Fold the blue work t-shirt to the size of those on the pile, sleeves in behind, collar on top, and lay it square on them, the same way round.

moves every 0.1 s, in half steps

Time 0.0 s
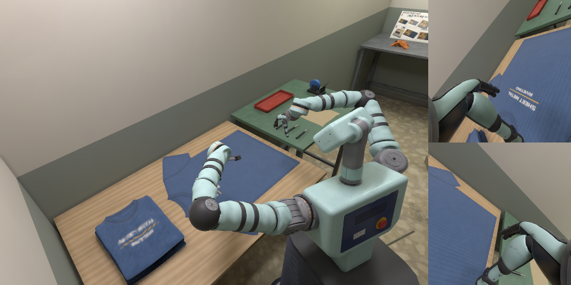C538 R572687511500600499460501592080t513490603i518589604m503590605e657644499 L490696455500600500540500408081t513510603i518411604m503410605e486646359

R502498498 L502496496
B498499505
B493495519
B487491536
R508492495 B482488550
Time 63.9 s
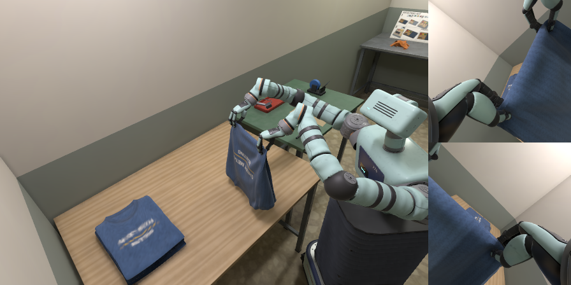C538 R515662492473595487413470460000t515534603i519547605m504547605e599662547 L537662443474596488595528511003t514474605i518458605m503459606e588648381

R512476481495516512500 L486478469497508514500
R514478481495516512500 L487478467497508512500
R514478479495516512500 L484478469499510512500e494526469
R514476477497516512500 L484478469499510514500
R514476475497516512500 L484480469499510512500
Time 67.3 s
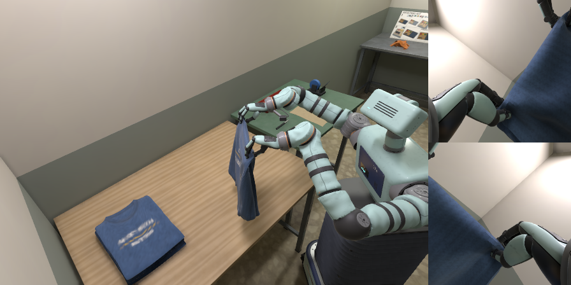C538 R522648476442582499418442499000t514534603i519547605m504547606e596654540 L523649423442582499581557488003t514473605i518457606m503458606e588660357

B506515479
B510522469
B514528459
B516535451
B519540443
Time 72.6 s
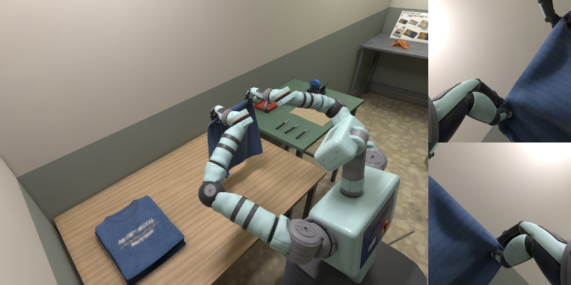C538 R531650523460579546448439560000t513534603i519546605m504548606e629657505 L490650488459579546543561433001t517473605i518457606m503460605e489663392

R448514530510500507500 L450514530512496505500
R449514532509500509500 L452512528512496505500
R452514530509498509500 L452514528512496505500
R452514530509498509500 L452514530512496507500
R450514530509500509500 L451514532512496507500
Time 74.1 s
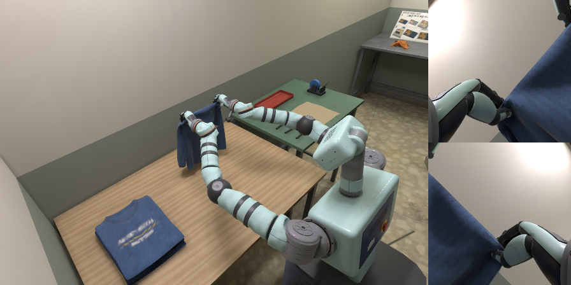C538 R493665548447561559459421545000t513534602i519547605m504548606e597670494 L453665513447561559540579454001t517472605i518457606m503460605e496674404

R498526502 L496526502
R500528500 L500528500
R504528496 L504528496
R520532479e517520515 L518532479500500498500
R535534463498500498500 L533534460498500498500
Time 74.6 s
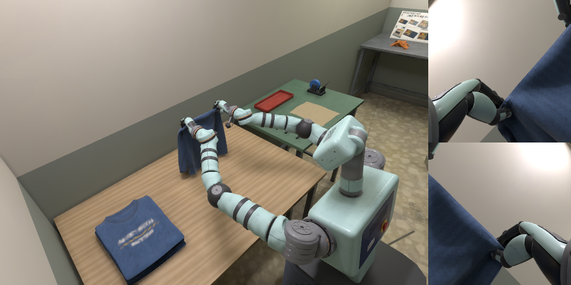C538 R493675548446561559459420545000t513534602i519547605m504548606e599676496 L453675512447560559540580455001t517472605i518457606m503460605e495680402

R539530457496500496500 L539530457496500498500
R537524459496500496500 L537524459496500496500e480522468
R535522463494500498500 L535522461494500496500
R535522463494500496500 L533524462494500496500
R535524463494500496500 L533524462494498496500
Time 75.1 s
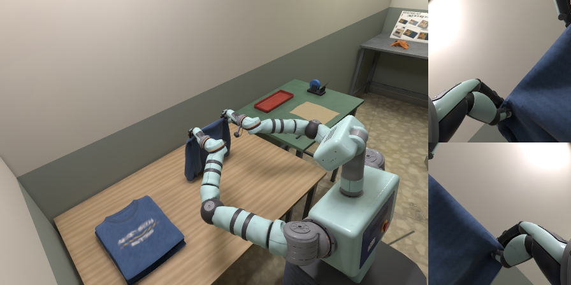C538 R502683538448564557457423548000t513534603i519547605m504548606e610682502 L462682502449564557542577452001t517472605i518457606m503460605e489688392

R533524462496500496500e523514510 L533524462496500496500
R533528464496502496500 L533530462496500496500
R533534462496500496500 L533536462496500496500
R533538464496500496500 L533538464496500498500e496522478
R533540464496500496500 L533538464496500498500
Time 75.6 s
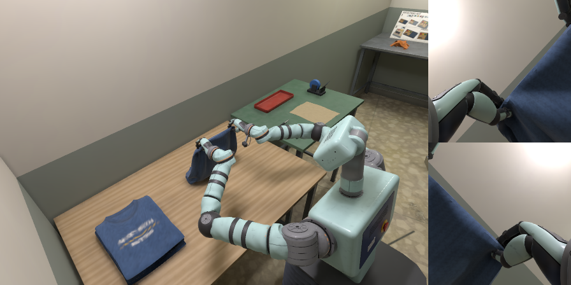C538 R511692528451568554454427550000t513534603i519547605m504548606e618688504 L471692492451568555545574450001t517472605i518457606m503460605e486695384

R533538464496500498500 L533538464496500496500
R533538464496500498500 L533540464494500496500
R531538464496500496500e516522501 L531538464
R531538464496500496500e516520501 L531538464496498498500
R531538464496500498500e516526499 L531538464496498496500
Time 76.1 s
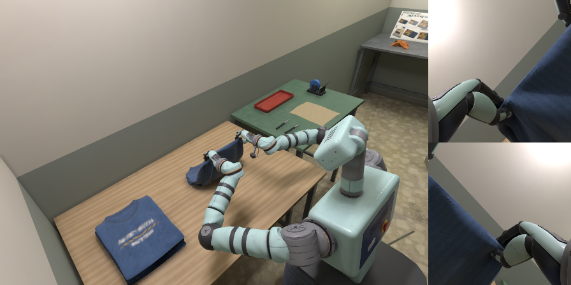C538 R520705518453571552452430553000t513534603i519547605m504548606e624695505 L480705482453571552547570447001t517472605i518457606m503460605e486704378

R533538464496502498500e516526497 L531538464496500496500
R533538464496502496500 L531538464496500498500
R531538464496500496500 L533538464496500498500e504524480
R531538464496500496500 L533538464496500498500e506524480
R531538464496500496500 L531538464496500496500e508526481
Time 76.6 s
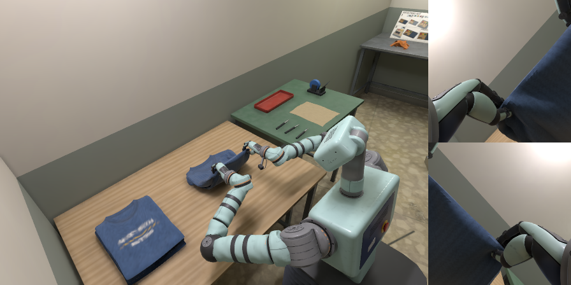C538 R528715509455574550450433555000t513534603i519547605m504548606e629703504 L488715473455574550549567445001t517472605i518457606m503460605e487712371

R531538464496500498500 L531538464496500496500e510528481
R533540464496500498500 L533540464496500498500e512528481
R533538464496500496500 L533538466496500498500
R531538464 L533538466496500496500
R531540464496500498500 L531540464
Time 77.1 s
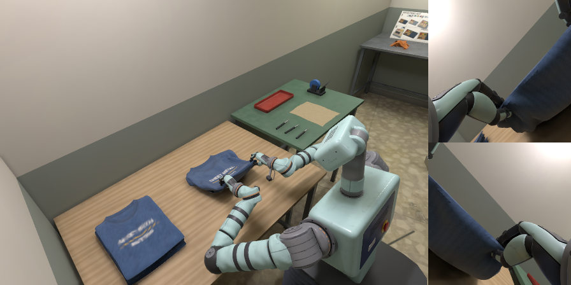C538 R538728498457577547448437557000t513534603i519546605m504547606e634712501 L498728463458577547551564442001t517472605i518457606m503460605e490720365

R531538466496500498500 L531540464496500498500
R531538464496500496500e515526489 L531538464496500496500e512522481
R533538464e513524489 L531538464496498496500e512520481
R531538464496500496500e515528485 L531538464496498498500
R531536466e515528483 L531536466496500498500
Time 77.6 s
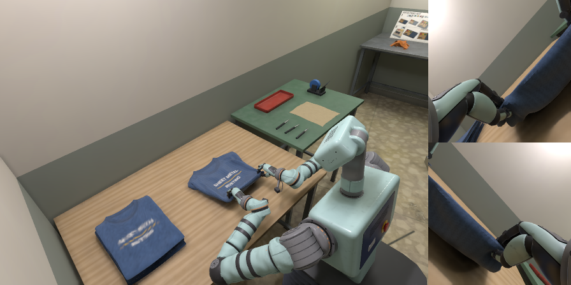C538 R546740489460580544446440560000t513534603i519546605m504547606e639720497 L506740453459580545554560441001t517472605i518457606m503460605e494728358

R526530472498500498500e513522487 L526530472
R522522476e511516489 L522522476498500498500
R520518477498500498500e509514489 L520516477
R520516477e509514489 L520516477498500498500
R520518477e509516489 L520518479
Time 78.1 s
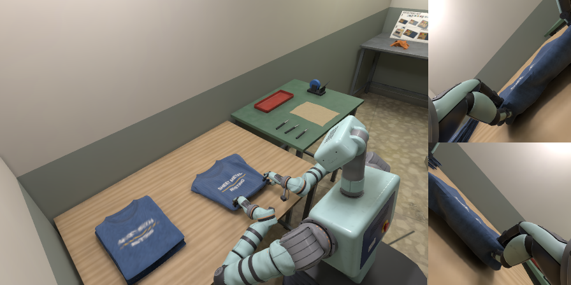C538 R552747482461582543445442560000t513534603i519546605m504547606e643725494 L512747446461581543554558440001t517472605i518457606m503460605e498732353

R518514479498502500500e509514491 L520516479498500500500
R511508487e504508494 L513508487
Re502502500
hold
hold
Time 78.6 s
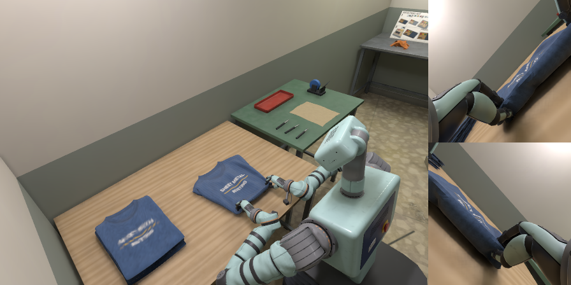C538 R555750479461582542446443561000t513534603i519546605m504548606e644728492 L515750443461582543555558439001t517472605i518457606m503460605e499733351

hold
hold
R502498500
hold
hold
R502498498
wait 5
Rt503521490i498484493m500492495
Rt501499500i499504500m499509500
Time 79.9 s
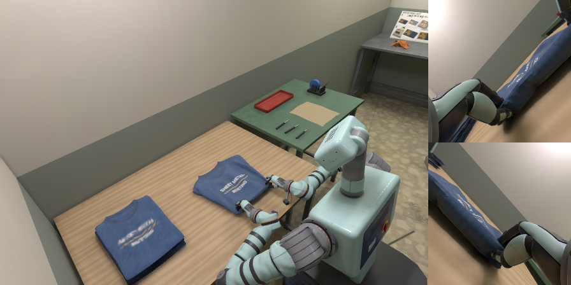C538 R555750479462582542446443561001t512534603i516547605m504548606e644728492 L515750443461582543555558439001t517472605i518457606m503460605e499733351

Rt500474503i500525501m499522500
Rt501466502i502531500m500525500
Rt500469500i501526499m500518500
Rt500485499i500512499m500512499
Rt500488498
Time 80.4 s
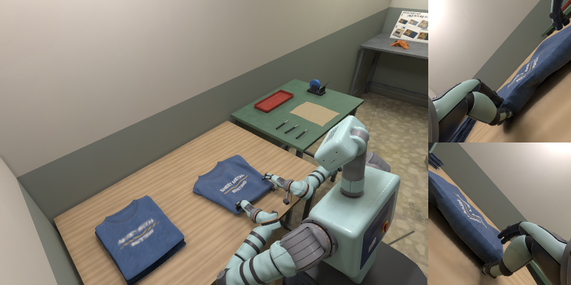C538 R555749479461582543446443561057t513508605i518579605m503576606e644727492 L515749443461582543555558439001t517472605i518457606m503460605e499733351

Rt500488499
Rt500487499i500499500
Rt500486499
Rt499485498
Rt499484497
Rt499483497
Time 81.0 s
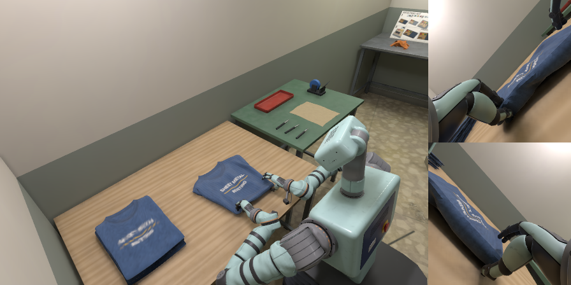C538 R555749479461582542446443561060t513505605i518578606m503578605e644727492 L515750443461582543555558439001t517472605i518457606m503460605e499733351

Rt500483497
R502502498t500483497
R504500496t500482497
R506498494t500483496
R506496494t499484496
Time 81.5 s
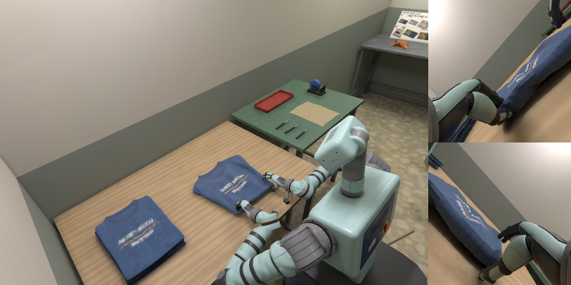C538 R555748479461582542446443561067t513499605i518578606m503578605e644728492 L515750443461582543555558439001t517472605i518457606m503460605e499733351

R507494492
R507490490t499490497
R509484491t500496498
R511478489t500506502
R511476487t500511503
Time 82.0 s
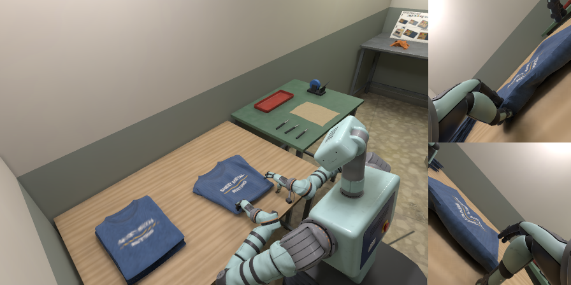C538 R557745477462582542446443561077t512489602i518578606m503578605e645729491 L515749443461582543555558439001t517472605i518457606m503460605e499733351

R511476489t500511503
R508468499498498498500e497490508
R505452516492498493500e497476518
R502442530491500489500e494472520
R502440532489500489500e492472519
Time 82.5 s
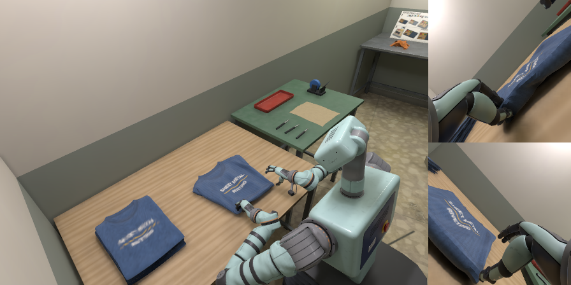C538 R559734479465586538442448563066t512499604i518578606m503578605e645726493 L515749443461582543554558439001t517472605i518457606m503460605e499733351

R497456534491500489500e496468522
R493478540493498491500e506464523
R490490547492498493500e514458525
R488492555492498493500e516452525
R485492563493498491500e514450523
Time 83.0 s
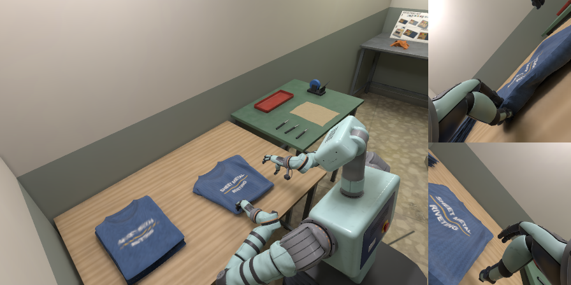C538 R557729490472591531438458566066t512499605i518578606m503578605e646715500 L515750443461582543555558439001t517472605i518457606m503460605e499733351

R484494571491498489500
R482492575489498489500
R482490579489496489500
R482492583489496489500
R480492583489496489500
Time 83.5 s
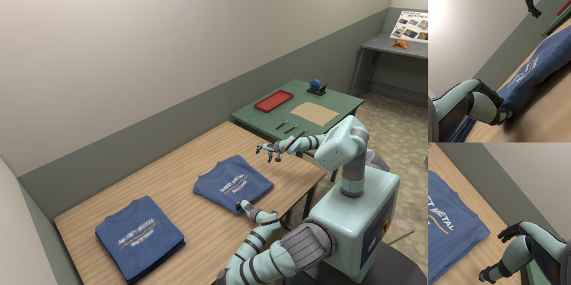C538 R552728513482597519432474568066t512499605i518578606m503578605e648704504 L515749443461582543555558439001t517472605i518457606m503460605e499733351

R480492583489496489500
R480492583489496489500
R482492579489498489500
R482494575491498489500
R483494569491496489500
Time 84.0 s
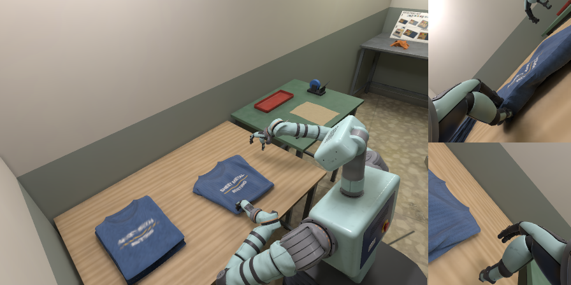C538 R547727534492599508428488568066t512499605i518578606m503578605e639697506 L515749443461582542555558439001t517472605i518457606m503460605e499733351

R485494563493496491500
R486494557495498492500
R488496549495498492500
R492498529
R497498510500500498500
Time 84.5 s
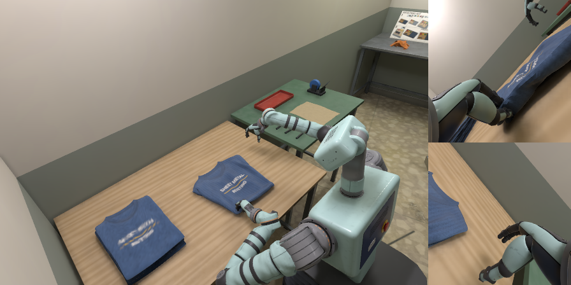C538 R543726550499600500425500567066t512499605i518578606m503578605e628693506 L515750443461582542555558439001t517472605i518457606m503460605e499733351

hold
hold
hold
hold
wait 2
L500498500 B500499502
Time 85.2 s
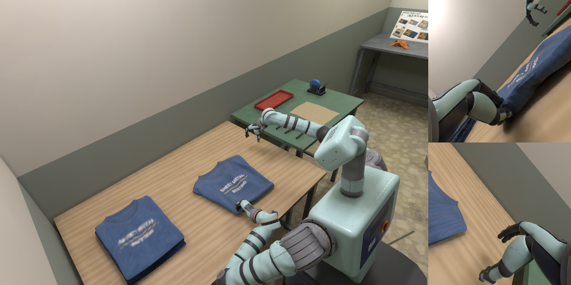C538 R543726550500600500425500567066t512499605i518578606m503578605e627693506 L515750443461582543555558439001t517472605i518457606m503460605e499733351

L502498502500502500500 B500499503
L502496504 B499498504
L502498504500502500500 B499498506
L504498504 B499498507
L502498504500504500500 B499497507
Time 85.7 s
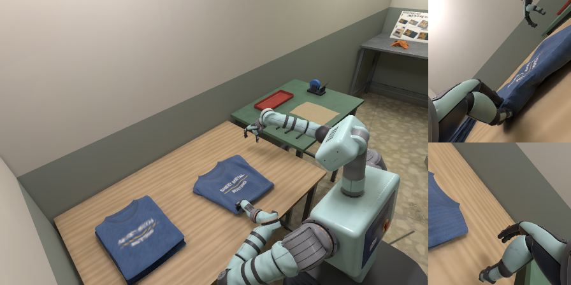C538 R540726549500600500424500565066t512499605i518578606m503578605e626693507 L515750443461582542555558439001t517472605i518457606m503460605e500733350

L502496506 B499496509
L503496508500504500500 B499496510
L503498510500506500500 B499496511
L503498510 B499495512
L503496510502504498500 B499495513
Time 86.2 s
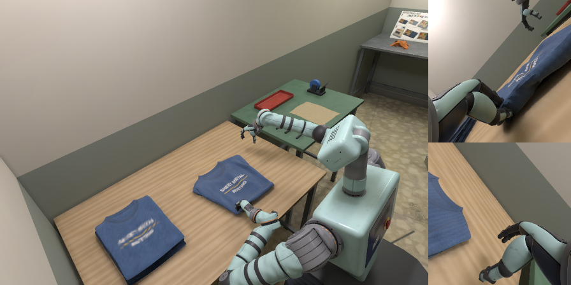C538 R535726548500600500422500562066t512499605i518578606m503578605e623693508 L515750443461582542555557439001t517472605i518457606m503460605e502732349

L503496512502506500500 B499495514
L503498512500506500500 B498494515
L505498512500506500500 B498493516
L505496514500508500500 B498493517
L505498516500508500500 B498493517
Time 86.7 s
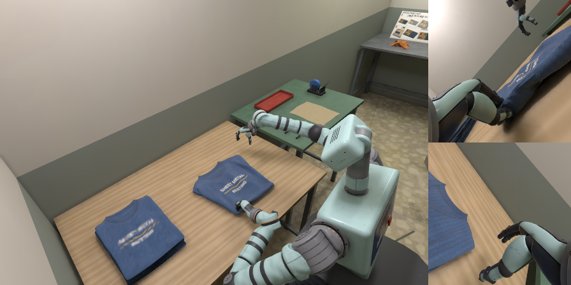C538 R529726544500600500418500557066t512499605i518578606m503578605e618693510 L515749443461582543555558439001t517472605i518457606m503460605e506730346

L505498514500508500500 B498493518
L505498516500508500500 B498493519
L503496516500508500500 B498492520
L505496518500508500500e487486517 B498492521
L507498519500508500500 B498492521
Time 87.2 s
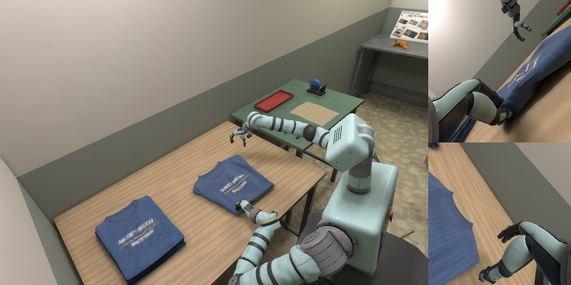C538 R520726539500600500414500551066t512499605i518578606m503578605e612694512 L515750443461582542554558439001t517472605i518457606m503460605e510727344

L505498518500508498500 B498491521
L504496520500510498500 B498491522
L504496520500510500500 B498491523
L505496518500508500500 B497491523
L504496520500508500500 B497491523
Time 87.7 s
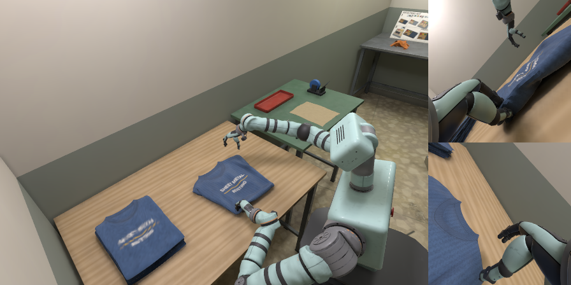C538 R511726534500600500410500544066t512499605i518578606m503578605e605694514 L515750443462582542555557439001t517472605i518457606m503460605e515725341

L506498521500510500500 B498491524
L506498521500510500500e489484515 B498491524
L504498520502510500500e489484517 B498490524
L506496521502510500500 B497490524
L506496523500510500500 B497491524
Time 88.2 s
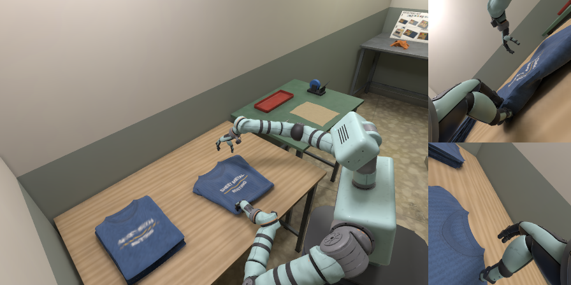C538 R501726526500600500406500535066t512499605i518578606m503578605e597694516 L514750443461582543555558440001t517472605i518457606m503460605e521722339

L506496521500510500500 B498491524
L504498520500510500500 B498490525
L504498522500510500500 B497490525
L506496523500510500500 B497491524
L508496521500510500500 B498491523
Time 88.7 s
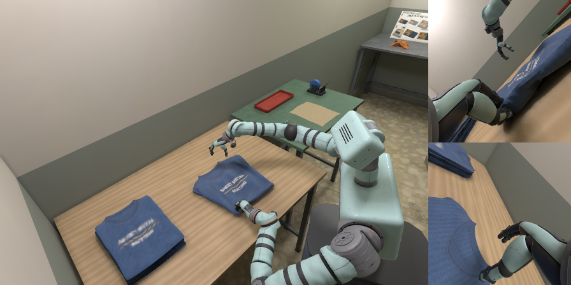C538 R492726517500600500403500525066t512499605i518578606m503578605e588694516 L514750443461582542555558439001t517472605i518457606m503460605e528720337

L507498519500510500500 B498490523
L504498520500508500500e489486517 B498491523
L504496520500508500500 B498491523
L505496518500510500500 B497491522
L507496519500510500500 B497491522
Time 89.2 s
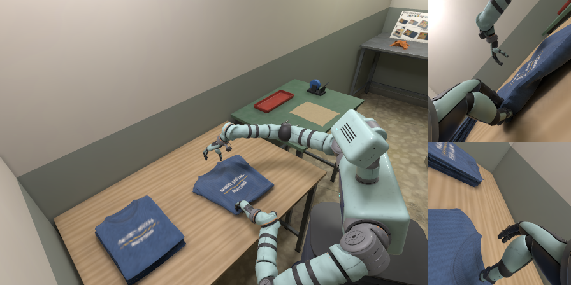C538 R485726509500600500401500517066t512499605i518578606m503578605e581694516 L514750443461582542555558439001t517472605i518457606m503460605e534717336

L507496519500508500500 B498492521
L505498518500508498500 B498492521
L503498516500508498500 B498492520
L505496514500508500500 B498492519
L507496515500508500500 B498493518
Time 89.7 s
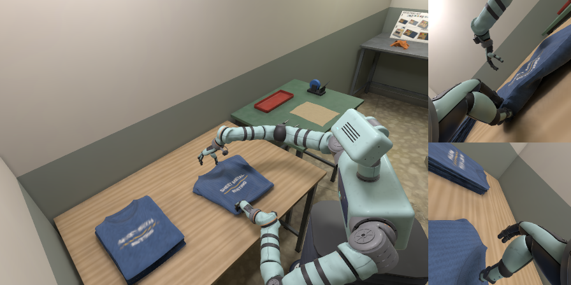C538 R479726501500600500400500510066t512499605i518578606m503578605e574694515 L514750442461582542555557439001t517472605i518457606m503460605e540716336

L505498514500506500500 B498493518
L505498514502506500500 B498493517
L505496514502506500500 B499494516
L503496512500506500500 B499494515
L501496510500506500500e491488511 B498494514
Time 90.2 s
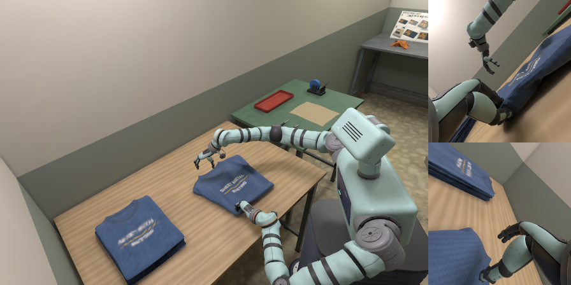C538 R475726494500600500400500503066t512499605i518578606m503578605e568694514 L514750442461582543555558440001t517472605i518457606m503460605e545715336

L505496510500506500500e493488512 B498495513
L505496510 B499496512
L503496508500504500500 B499496511
L502498506500504500500 B499496510
L504498506500504500500 B499496509
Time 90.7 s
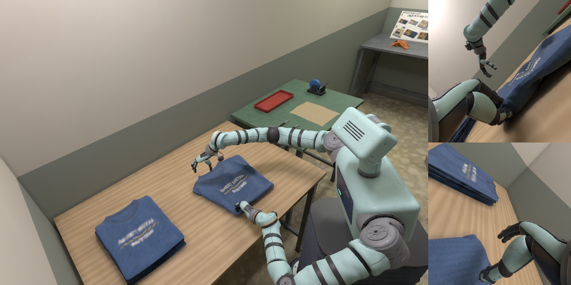C538 R472726488500600500400500498066t512499605i518578606m503578605e564693513 L514750442461582542555557440001t517472605i518457606m503460605e548714336

L504498506 B499497508
L504496504500502500500 B499498507
L504496502 B500498506
L502498502500502500500 B500498504
B499498503
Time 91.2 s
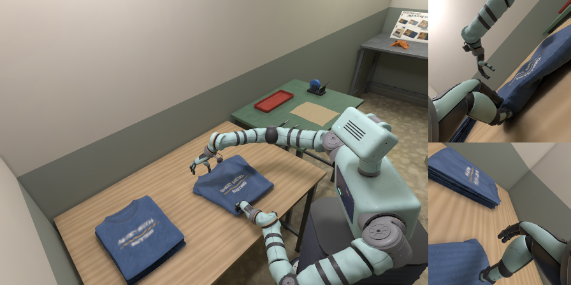C538 R470726485500600500400500495066t512499605i518578606m503578605e562693513 L514750442461582542556557440001t517472605i518457606m503460605e550713336

L502496500
hold
hold
hold
R504510498
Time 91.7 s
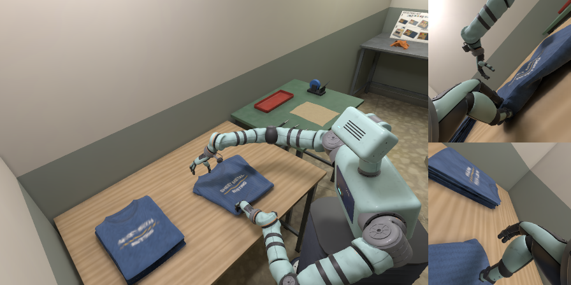C538 R470726485500600500400500495066t512499605i518578606m503578605e562693513 L514750442461582542556557440001t517472605i518457606m503460605e550713337

R506524498
R508532501
R508538501
R508544499500502500500
R508544499
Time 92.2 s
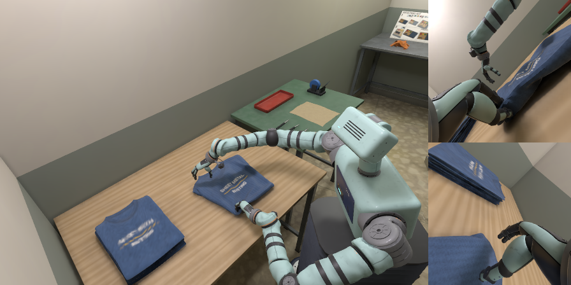C538 R471735485500600500400500495066t512499605i518578606m503578605e564699513 L514750442461582542556557440001t517472605i518457606m503460605e550713337

R508544501
R506542500
R506536498
R506526498
R506514498500502500500
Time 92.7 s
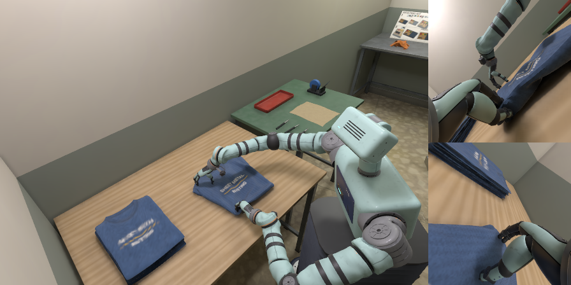C538 R473748485500600500400500496066t512499605i518578606m503578605e566704513 L514750442461582542556557440001t517472605i518457606m503460605e550713337

hold
R502496498
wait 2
R502498498
R502502498
R502504498
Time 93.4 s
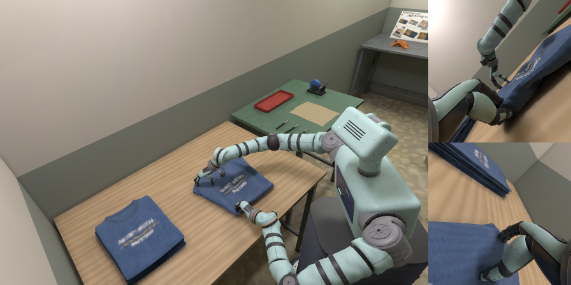C538 R473749485500600500400500497066t512499605i518578606m503578605e566705513 L514750442461582542556557440001t517472605i518457606m503460605e550713337

R502504498
R502504498
R502502498
R504502500
R504504500
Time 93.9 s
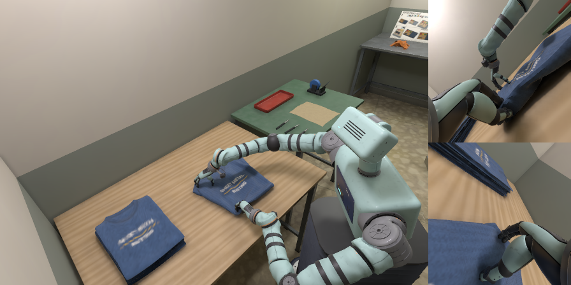C538 R473751485500600500400500497066t512499605i518578606m503578605e566706512 L514750442461582542556557440001t517472605i518457606m503460605e550713337

R502504498
R502504498t500501500
R502504500
hold
R502502498i500501500
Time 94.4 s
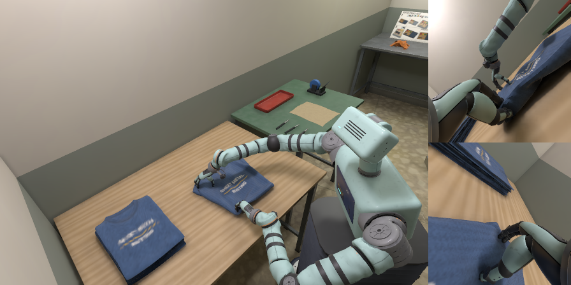C538 R473752485500600500400500497066t512499604i518578606m503578605e566706512 L514750442461582542556557440001t517472605i518457606m503460605e550713337

hold
R502502500m500501500
Rt501502500
hold
Ri500500499
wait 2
Rt501503501
R502502498t500506500i500495500m500497500
Rt500507500i500492500m500495500
R504504498i500492501m500495500
R504504496t500507500i500493500m500495500
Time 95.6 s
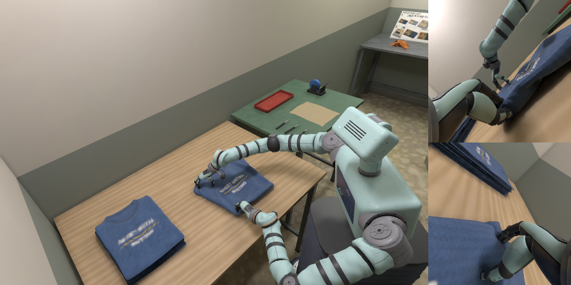C538 R473753485501600500400501497061t512501604i518573605m503576605e566706512 L514750442461582542556557440001t517472605i518457606m503460605e550713337

Rt501507500i500494500m500495500
R502502496t501507500i500495500m500495500
R504502496t501503500i500495500m500495500
R504504498i500495500m500495500
R504504498i500495500m500495500
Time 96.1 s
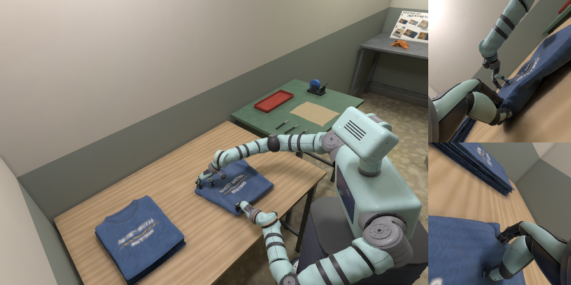C538 R474753485501600500400501497049t511504604i518564605m503568605e566706512 L514750442461582542556557440001t517472605i518457606m503460605e550713337

R504504496i500496500m500495500
R504502496i500496500m500495500
R504502496t502501501i500496500m500495500
R504504496i500496500m500496500
R504504494i500496500m500496500
